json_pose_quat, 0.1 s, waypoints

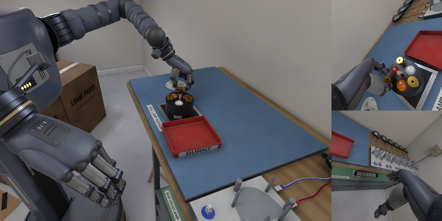R 430 -261 208, 0 0 -100, 100 0 0, 96, tips 15 -12 123, 21 106 124, 4 106 125, -13 107 122, -28 104 102. L 538 261 105, 0 0 -100, -100 -5 0, 16, tips 14 -31 124, 24 -62 125, 6 -63 125, -10 -43 56, -22 -42 51. Base. Camera 595 -430 497, -14 79 -59, 98 18 1
{"right": {"position": [0.430, -0.261, 0.208], "rotation": [0.001, 0.707, 0.707, -0.001], "gripper": 0.096, "thumb": [0.015, -0.012, 0.123], "index": [0.021, 0.106, 0.124], "middle": [0.004, 0.106, 0.125], "ring": [-0.013, 0.107, 0.122], "little": [-0.028, 0.104, 0.102]}, "left": {"position": [0.538, 0.261, 0.105], "rotation": [0.003, 0.724, -0.690, 0.000], "gripper": 0.016, "thumb": [0.014, -0.031, 0.124], "index": [0.024, -0.062, 0.125], "middle": [0.006, -0.063, 0.125], "ring": [-0.010, -0.043, 0.056], "little": [-0.022, -0.042, 0.051]}, "base": [0.000, 0.000, 0.000]}

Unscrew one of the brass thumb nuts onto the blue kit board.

{"right": {"position": [0.430, -0.262, 0.208], "rotation": [0.000, 0.707, 0.707, 0.000]}, "left": {"position": [0.539, 0.261, 0.105], "rotation": [0.003, 0.913, -0.408, 0.000], "gripper": 0.002, "thumb": [0.017, -0.047, 0.119], "index": [0.023, -0.057, 0.123], "middle": [0.006, -0.054, 0.121], "ring": [-0.010, -0.042, 0.056], "little": [-0.021, -0.041, 0.051]}, "base": [0.000, 0.000, 0.001]}
